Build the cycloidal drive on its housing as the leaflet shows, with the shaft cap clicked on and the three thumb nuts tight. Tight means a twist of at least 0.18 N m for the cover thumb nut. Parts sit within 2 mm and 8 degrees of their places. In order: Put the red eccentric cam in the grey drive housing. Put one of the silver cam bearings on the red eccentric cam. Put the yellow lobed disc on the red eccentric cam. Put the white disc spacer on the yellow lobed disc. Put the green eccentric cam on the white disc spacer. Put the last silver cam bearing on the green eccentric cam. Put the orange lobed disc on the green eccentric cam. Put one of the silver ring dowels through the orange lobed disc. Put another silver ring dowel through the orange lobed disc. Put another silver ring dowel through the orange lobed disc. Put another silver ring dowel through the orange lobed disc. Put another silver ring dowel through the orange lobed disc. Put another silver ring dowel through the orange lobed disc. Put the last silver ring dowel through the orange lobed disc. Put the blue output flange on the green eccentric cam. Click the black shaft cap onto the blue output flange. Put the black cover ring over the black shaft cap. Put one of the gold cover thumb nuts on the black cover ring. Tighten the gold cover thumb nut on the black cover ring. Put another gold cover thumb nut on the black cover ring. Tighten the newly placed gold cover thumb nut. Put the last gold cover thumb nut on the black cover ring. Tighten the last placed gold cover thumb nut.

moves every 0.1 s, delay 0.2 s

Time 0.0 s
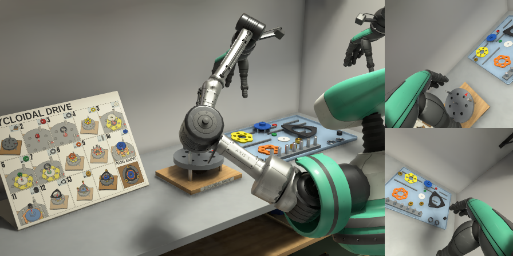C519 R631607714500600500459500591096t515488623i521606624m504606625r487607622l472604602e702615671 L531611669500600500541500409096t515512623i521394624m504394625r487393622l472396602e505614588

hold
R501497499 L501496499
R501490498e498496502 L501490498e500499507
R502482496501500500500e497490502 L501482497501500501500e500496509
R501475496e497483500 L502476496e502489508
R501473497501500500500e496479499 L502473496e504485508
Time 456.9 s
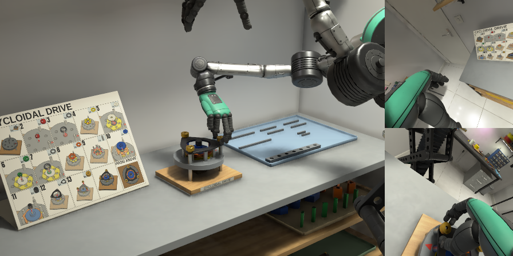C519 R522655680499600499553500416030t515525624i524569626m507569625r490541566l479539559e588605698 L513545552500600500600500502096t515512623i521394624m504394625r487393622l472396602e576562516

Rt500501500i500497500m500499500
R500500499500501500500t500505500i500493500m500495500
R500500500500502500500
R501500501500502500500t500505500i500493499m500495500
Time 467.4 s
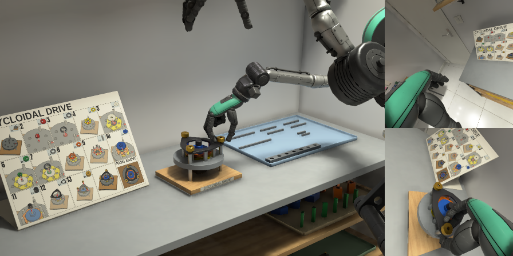C519 R523655680501600501402501479028t514525624i524569626m505567625r490543556l478542551e624616716 L513545552500600500600500502096t515512623i521394624m504394625r487393622l472396602e576562516

R499499502499448500500r500499504l501498505
R499500501499446500500t501500500r500498507l500498504
R499500500500445500500m500501501
R500500499500444500500r500499505l501498503
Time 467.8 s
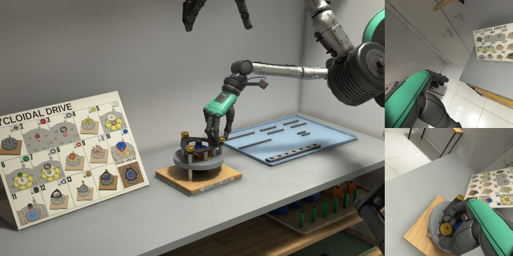C519 R522655681500600501444501417029t514524624i524569626m506568625r490541560l479540555e615613715 L513545553500600500600500502096t515512623i521394624m504394625r487393622l472396602e576562516

R500500499500444499500m500501500r500500502l501499503
R500500499500444499500r500500502
R500499499501446499500
R500498499501463499500r500500501l500500501
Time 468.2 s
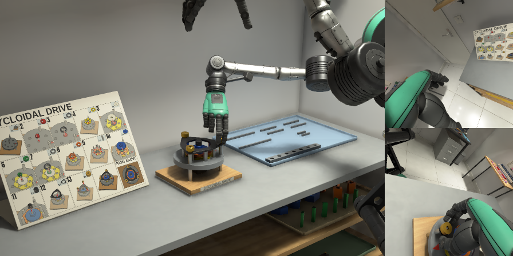C519 R522655680499600500523500403030t515524624i524569626m506569625r490540565l479538558e595609704 L513545553500600500600500502096t515512623i521394624m504394625r487393622l472396602e576562516

R501498499501484499500l500500501
R502500500
R501500501l500501501
Rt500502500i500497500m500499500
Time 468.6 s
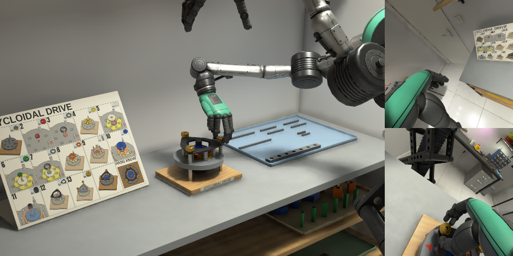C519 R522655680500600500554500416030t515524624i524569626m506569625r490540566l479538559e588606698 L513545552500600500600500502096t515512623i521394624m504394625r487393622l472396602e576562516

R500500500500502500500t500505500i500494500m500496500
R500500500500503500500t500505500i500494500
R500500500t500505500i500494500m500496500
R500500500500501500500t500505500i500498499m500496500
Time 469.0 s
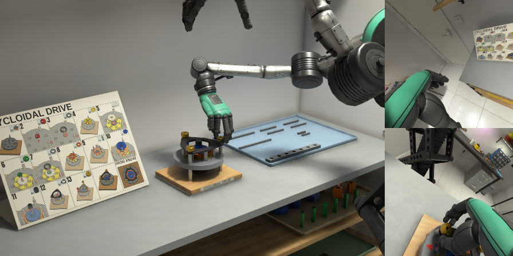C519 R522655680500600500552500415022t515528624i524565626m506566625r490540566l478539559e588606698 L513545552500600500600500502096t515512623i521394624m504394625r487393622l472396602e576562516

R500500500500503500500t500499500m500496500
R500500500500507500500m500495500
R500500500500523500500t500506498i499495499m500499499
R500500501500542500500t501514497i499492499m500496498r500500498l501500498
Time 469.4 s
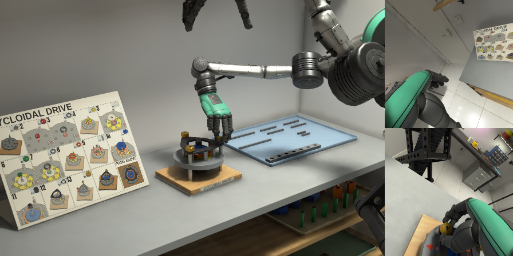C519 R522655680500600500547500412021t515528625i524564625m506563626r490540566l478539559e589607699 L513545552500600500600500502096t515512623i521394624m504394625r487393622l472396602e576562516

R501499502499552500500t502519495i498490498m500495497r500500497
R501499502499555501500t502518495i498489497m500493497l501500497
R501499501499555501500t503517495r500500497
R501499500499555501500r500500497l501500498
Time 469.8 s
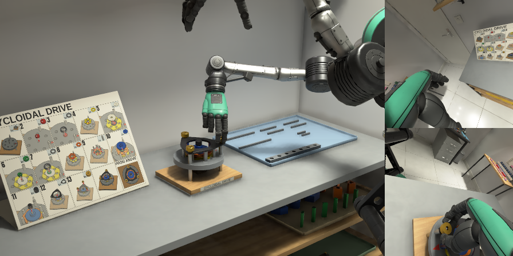C519 R522655680500600501480501402017t514531624i524564626m506563625r490540564l479539557e605613709 L513545553500600500600500502096t515512623i521394624m504394625r487393622l472396602e576562516

R501499499499554501500t504517495l500500498
R501498499499553501500r500500497l500500498
R501498499499552501500
R501499498499552501500r500501497l500501498
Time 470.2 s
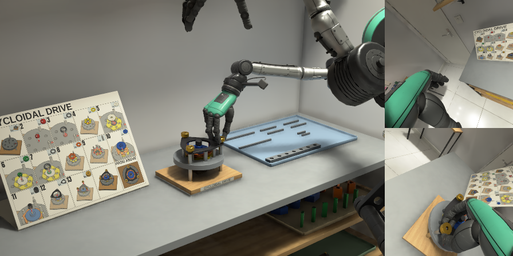C519 R522655681501600500416501445017t513531624i524563626m506563625r490540561l479539555e622612717 L513545553500600500600500502096t515512623i521394624m504394625r487393622l472396602e576562517

R501499498500553501500
R501498498500554500500
R500499499500555500500t505517495i498489496r500501498l500501498
R500499499500556501500
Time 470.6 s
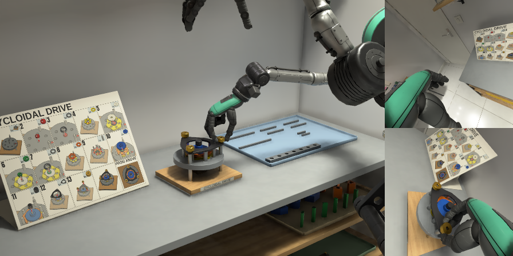C519 R523655681501600500402501519017t513531624i524563626m506563625r490541558l479540553e623619713 L513545553500600500600500502096t515512623i521394624m504394625r487393622l472396602e576562517

R500499499500556500500
R500499499500555500500r499501499l500501499
R500498499501541500500
R500498499501520500500
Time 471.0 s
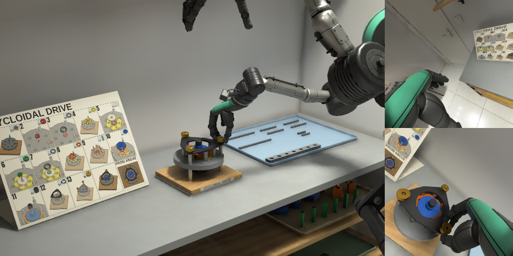C519 R523655680500600499446501584017t514530625i525563626m506562625r490542556l478541551e611630696 L513545552500600500600500502096t515512623i521394624m504394625r487393622l472396602e576562516

hold
hold
hold
hold
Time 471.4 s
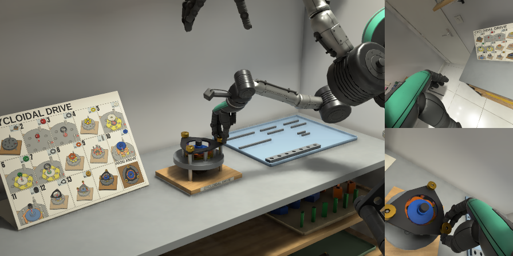C519 R523655680500600500462500592017t514531625i525563626m506562625r490542556l478542551e608631691 L513545553500600500600500502096t515512623i521394624m504394625r487393622l472396602e576562516

hold
R499497500
hold
Rt505518494r500501500
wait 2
R499497500500498500500t504513497i498492498m499496499
R499497500500491500500t501504499i499498499m500499499
R499498500501473500500t500499500i500501500m500501500e516492524
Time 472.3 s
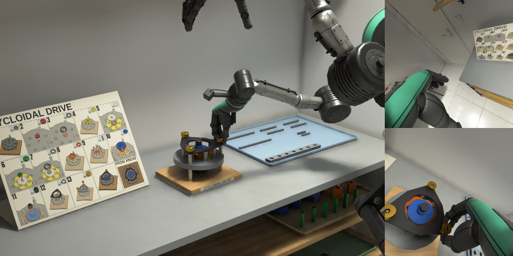C519 R523655680500600500461500592017t514530625i525563626m506562625r490543556l478542551e608630692 L513545553500600500600500502096t515512623i521394624m504394625r487393622l472396602e576562516

R499498500501455500500t500499500i500501500m501502500
R500498500500447500500t500499500i501502500m500502500
R501499500500445500500t499499500i500503500m500502500
R501500500500444500500t500496499i500505500m500505500r500499502l500499501
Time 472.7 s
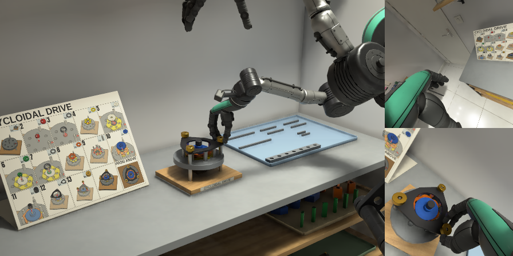C519 R522655680501600500424500565022t515527625i524564626m506564625r490543556l478542551e617625704 L513545552500600500600500502096t515512623i521394624m504394625r487393622l472396602e576562516

R501500500500444500500r500498503l500499503
R500499501499445500500t500498499r500498507l501498506
R499499501499447500500m500501500r500500505l501499504e497474517
R499499501499449501500r500499503
